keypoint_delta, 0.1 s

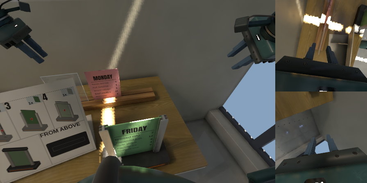R 320 195 365, 0 86 51, -10 -51 86, 36. L -363 213 427, 36 93 12, 23 4 -97, 36. Base. Head -11 43. Camera 516, 0 68 74, 100 0 0

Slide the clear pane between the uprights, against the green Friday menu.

R500500500 L505512503494502491496505492 B500500500
